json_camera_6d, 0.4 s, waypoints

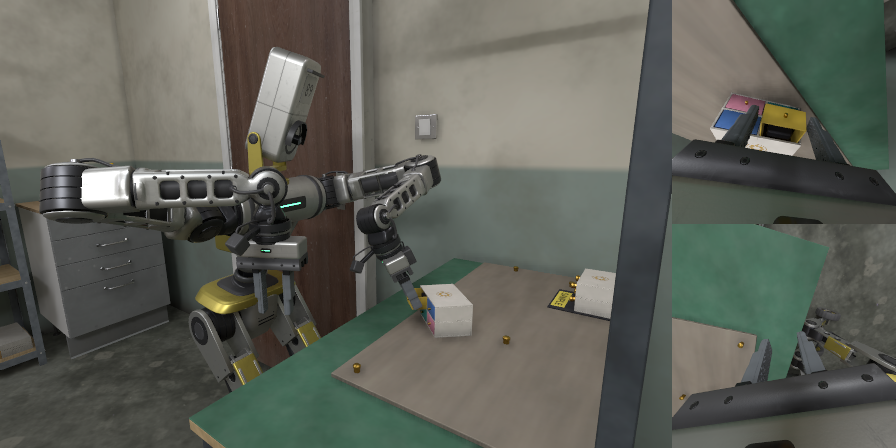R -104 142 682, 3 98 21, -97 -2 23, 36. L 177 170 919, 45 87 21, -6 -21 98, 68. Base. Camera 434, -3 -98 -21
{"right": {"position": [-0.104, 0.142, 0.682], "rotation": [-0.228, 0.215, -0.950, -0.973, -0.017, 0.230], "gripper": 0.036}, "left": {"position": [0.177, 0.170, 0.919], "rotation": [-0.891, 0.452, 0.041, -0.060, -0.208, 0.976], "gripper": 0.068}, "base": [0.000, 0.000, 0.000]}

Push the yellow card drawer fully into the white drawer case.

{"right": {"position": [-0.104, 0.142, 0.682], "rotation": [-0.228, 0.215, -0.950, -0.973, -0.017, 0.230], "gripper": 0.036}, "left": {"position": [0.155, 0.171, 0.918], "rotation": [-0.891, 0.452, 0.041, -0.060, -0.208, 0.976], "gripper": 0.068}, "base": [0.000, 0.000, 0.000]}
